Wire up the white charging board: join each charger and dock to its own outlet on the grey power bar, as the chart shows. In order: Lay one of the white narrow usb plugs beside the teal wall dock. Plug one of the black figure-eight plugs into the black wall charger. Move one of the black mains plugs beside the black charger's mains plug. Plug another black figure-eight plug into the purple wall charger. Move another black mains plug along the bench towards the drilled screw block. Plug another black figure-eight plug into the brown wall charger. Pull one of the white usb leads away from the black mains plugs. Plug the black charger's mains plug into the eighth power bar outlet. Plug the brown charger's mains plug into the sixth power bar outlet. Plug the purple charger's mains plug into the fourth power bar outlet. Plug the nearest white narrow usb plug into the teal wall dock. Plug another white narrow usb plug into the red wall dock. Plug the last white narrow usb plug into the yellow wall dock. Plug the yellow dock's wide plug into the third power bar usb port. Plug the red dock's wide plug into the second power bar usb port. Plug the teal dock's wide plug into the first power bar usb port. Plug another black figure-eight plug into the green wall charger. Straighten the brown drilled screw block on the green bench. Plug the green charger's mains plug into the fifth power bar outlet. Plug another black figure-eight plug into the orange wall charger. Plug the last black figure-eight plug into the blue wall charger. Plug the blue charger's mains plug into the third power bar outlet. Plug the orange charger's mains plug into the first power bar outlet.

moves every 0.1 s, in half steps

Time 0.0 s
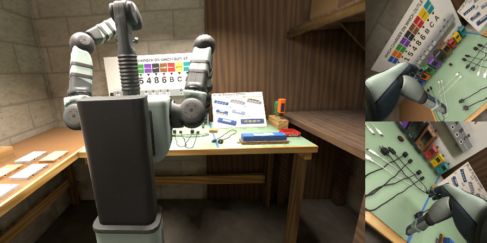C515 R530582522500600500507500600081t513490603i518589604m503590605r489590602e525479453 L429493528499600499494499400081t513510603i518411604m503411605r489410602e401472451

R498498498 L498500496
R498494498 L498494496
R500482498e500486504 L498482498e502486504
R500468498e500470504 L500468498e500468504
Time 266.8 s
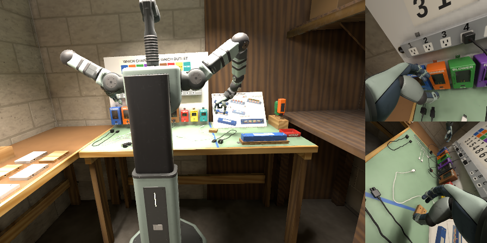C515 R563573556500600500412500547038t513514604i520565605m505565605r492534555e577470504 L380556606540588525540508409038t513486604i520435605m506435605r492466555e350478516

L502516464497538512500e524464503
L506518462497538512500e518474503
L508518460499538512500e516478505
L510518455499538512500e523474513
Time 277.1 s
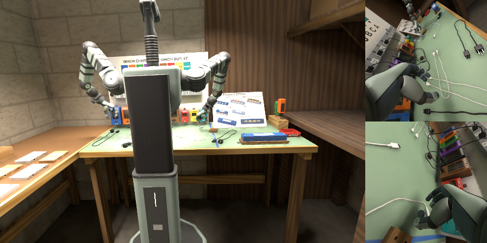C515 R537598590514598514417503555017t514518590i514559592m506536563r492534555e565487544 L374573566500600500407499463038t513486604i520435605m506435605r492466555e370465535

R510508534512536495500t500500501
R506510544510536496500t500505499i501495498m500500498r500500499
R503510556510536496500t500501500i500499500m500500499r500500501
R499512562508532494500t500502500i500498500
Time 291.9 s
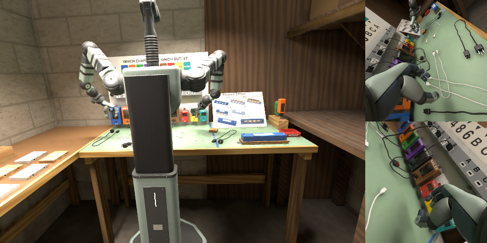C515 R521586590489596527450471581014t514521591i514558591m505537562r491534555e559484548 L374573566500600500407499463038t513486604i520435605m506435605r492466555e370466535

R496488500494536508500
R496490500494534508500
R496494500496522504500
R498496498
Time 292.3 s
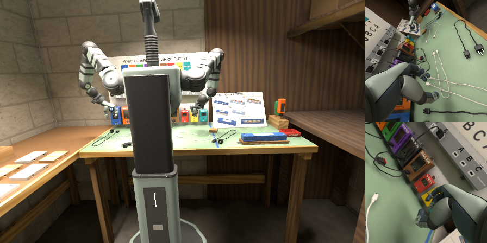C515 R520584590490596526471472592014t514521591i514558591m505537562r491534555e555481548 L374573566500600500407499463038t513486604i520435605m506435605r492466555e370466535

R500498496500500500500
hold
R504500498 B499501500
B495508500
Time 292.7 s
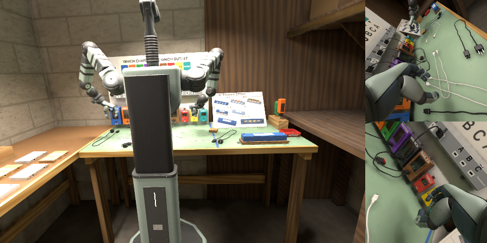C515 R520584590490596526471472592014t514521591i514558591m505537562r491534555e555481548 L374573566500600499407499463038t513486604i520435605m506435605r492466555e370466535

B488522500
B481535499
B477543499
B478541500
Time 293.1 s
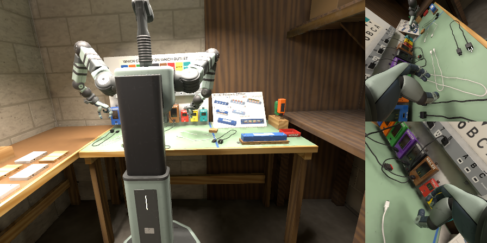C515 R512584585490596526471473592014t514521591i514558591m505537562r491534555e543481542 L365572562499600499407499463038t513486604i520435605m506435605r492466555e357466529

B482533500
L510498503500500500500 B490517500
hold
hold
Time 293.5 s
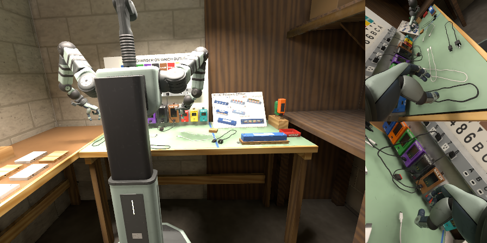C515 R497583579491596526471472592014t514521591i514558591m505537562r491534555e534481537 L351573555501600500407500463038t513486604i520435605m506435605r492466555e348465525

L510496501
hold
hold
hold
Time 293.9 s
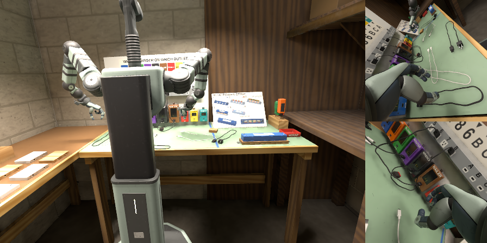C515 R499584580490596526471472592014t514521591i514558591m505537562r491534555e534481538 L353573556500600500407500463038t513486604i520435605m506435605r492466555e348466525

hold
hold
hold
hold
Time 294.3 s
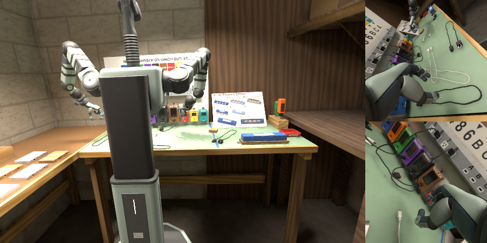C515 R499584580490596526471473592014t514521591i514558591m505537562r491534555e534481538 L353573556500600500407500463038t513486604i520435605m506435605r492466555e348466525

R500506498498516504500
R500516498496530508500
R500524500497538510500
R504526502497540510500
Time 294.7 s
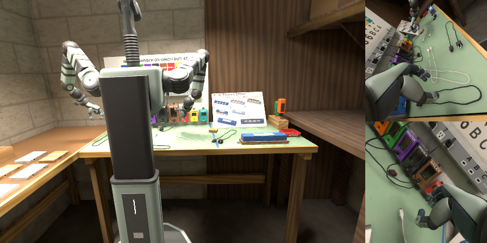C515 R499587580490596525488474596014t514521591i514558591m505537562r491534555e532483540 L353573556500600500407500463038t513486604i520435605m506435605r492466555e348466525

R506526502497540510500
R506524500497538510500
R504518494497538512500
R503512490499538512500e485516515
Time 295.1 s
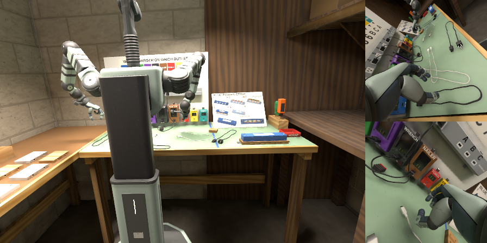C515 R500592580490596526517476596014t514521591i514558591m505537562r491534555e526486544 L353573556500600500407500463038t513486604i520435605m506435605r492466555e348466525

R503508488499536510500e473524521
R503506490499534510500e457530528
R502510492499536510500e450544533
R500516494501538510500
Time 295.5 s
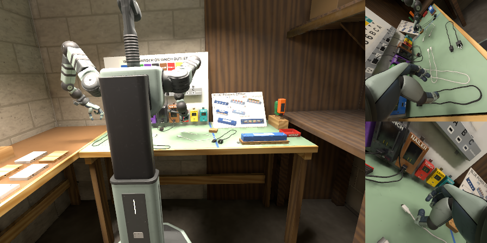C515 R500594579488595528542479588014t514521591i514558591m505537562r491534555e519491549 L353573556500600500407500463038t513486604i520435605m506435605r492466555e348466525

R498530498500534508500
R496546504502526506500
R498544506502516504500
hold
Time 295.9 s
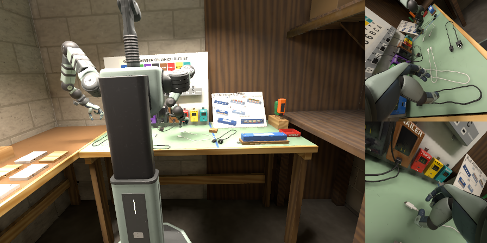C515 R499600580489595531558481579014t514521591i514558591m505537562r491534555e511504555 L352573556500600500407500463038t513486604i520435605m506435605r492466555e348466524

R502504498500502500500
hold
hold
R502510506494506502500
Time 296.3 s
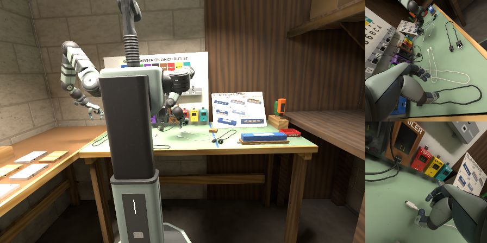C515 R499602580489595531559481578014t514521591i514558591m505537562r491534555e510505555 L353573556500600500407500463038t513486604i520435605m506435605r492466555e348466524

R501528520484516507500
R502540530479524511500
R500542532475524513500
R499538522481516511500
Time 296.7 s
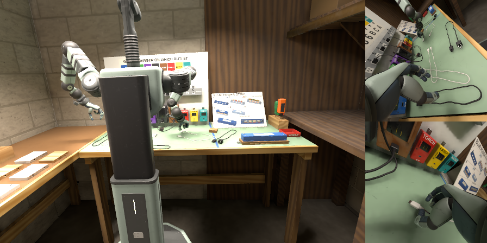C515 R499609585487597519571495571014t514521591i514558591m505537562r491534555e514506554 L353573556500600500407500463038t513486604i520435605m506435605r492466555e348466524

R498532508
R500524498498502502500
R502516498
R504510498
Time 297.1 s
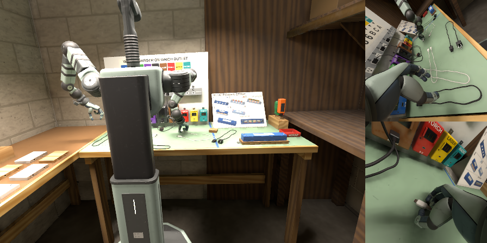C515 R498615586485598516573500568014t514521591i514558591m505537562r491534555e514509554 L353573556500600500407500463038t513486604i520435605m506435605r492466555e348466524

hold
R502500498
hold
hold
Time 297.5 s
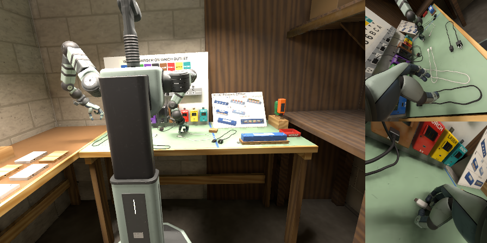C515 R498616586485598516573500568014t514521591i514558591m505537562r491534555e514510554 L353573556500600500407500463038t513486604i520435605m506435605r492466555e348466524

Rt500504500i500497500
Rt500505500i500495500
hold
Rt500503500i500495500
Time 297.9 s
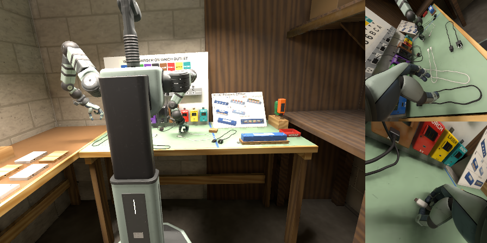C515 R498616586485598516573500568008t514525591i515554592m505537562r491534555e514510554 L353573556500600500407500463038t513486604i520435605m506435605r492466555e348466524

Ri500495500
Ri500495500
Rt500502500i500495500
Rt500503500i500499500
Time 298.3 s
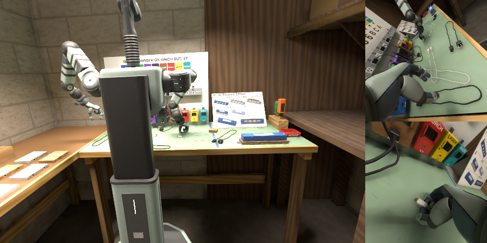C515 R498616586485598516573500568004t514526591i515550592m505537562r491534555e514510554 L353573556500600500407500463038t513486604i520435605m506435605r492466555e348466524

Rt500500499i500498499
Rt501502497i501496497m501500497r500500498
Rt501502498
Rt501504498i501495498r500500498
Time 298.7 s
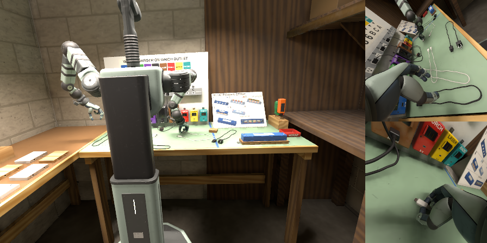C515 R498616586485598516573500568004t515526590i515549591m505537560r491534554e514510554 L353573556500600500407500463038t513486604i520435605m506435605r492466555e348466524

R502498498t500504499m500500497r500500498
R502494498r500500498
R502488498m500500497r500500498
R500482498m500500497r500500498
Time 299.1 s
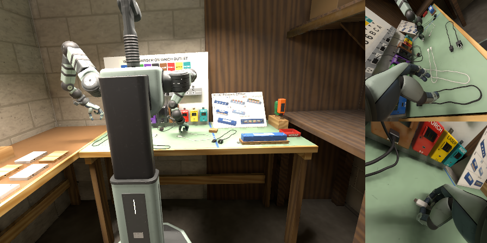C515 R498614586485598516573500568003t514526590i516548591m506537557r491534551e514509554 L353573556500600500407500463038t513486604i520435605m506435605r492466555e348466524

R502484498
R502492498m500501498r500501498
hold
hold
hold
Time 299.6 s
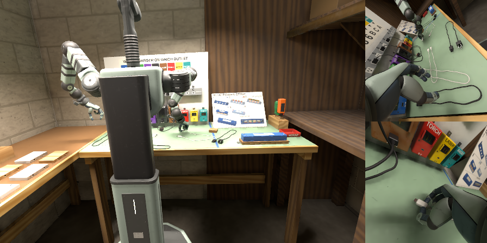C515 R498613586485598516573500568004t514526590i516548591m506538554r491535549e514507554 L353573556500600500407500463038t513486604i520435605m506435605r492466555e348466524

hold
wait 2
R504476502502502500500t501506498i501495498
R510452505502506500500t502514493i502488493m500499501
R531446512504518504500t503522487i504481486
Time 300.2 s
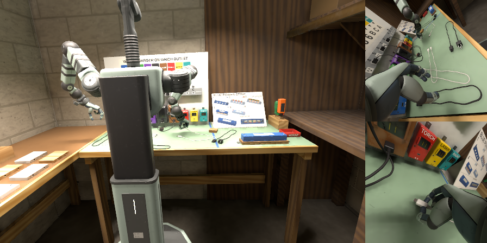C515 R500607588485597517575500566003t515527590i517548592m506537554r491535549e515504554 L353573556500600500407500463038t513486604i520435605m506435605r492466555e348466524

R551456521508528506500t504523485i505479483m500500499r500501499
R568476535510534505500t504524485i504478482
R576494546512536505500e536512490
R581508554512536505500i505479484r500500499
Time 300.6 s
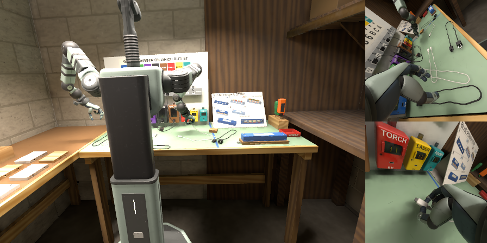C515 R514603596487595528589499546002t514528590i516547591m506538553r491536548e522501551 L353573556500600500407500463038t513486604i520435605m506435605r492466555e348466524

R583514556512536505500t504524484
R582510546512538503500
R578504532512538503500
R571494516514538503500
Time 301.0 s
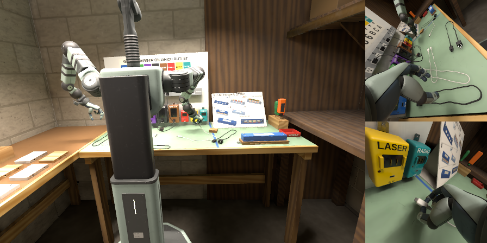C515 R530604605493592539598499520001t514528590i516547591m506538553r491536547e526506550 L353573556500600500407500463038t513486604i520435605m506435605r492466555e348466524

R565488509514536503500
R559484519512534501500
R552484537510530501500
R533488550508520500500
